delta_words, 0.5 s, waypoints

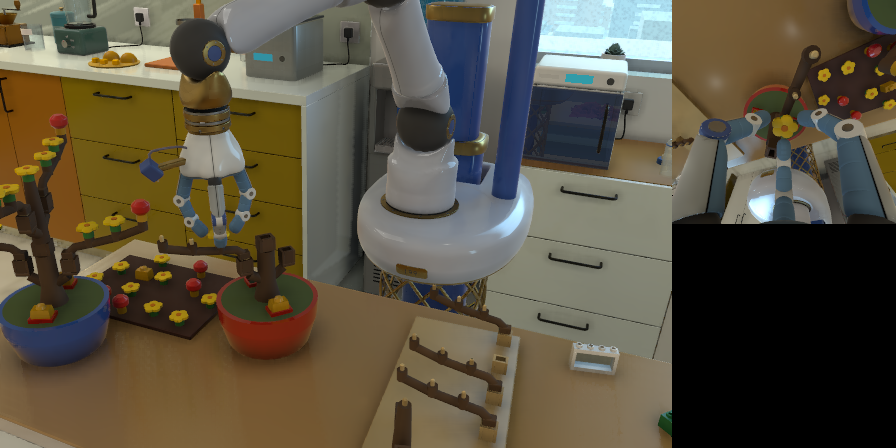R -162 379 791, 2 100 2, -24 -1 97, 36, tips 0 -26 146, 23 13 146, -23 13 146. Base. Camera 585, 1 42 91, 100 -1 0

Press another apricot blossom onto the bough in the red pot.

R left 30 up 18 away 40 cw 1 open 1t500499500i501500500m499500500 B500500500
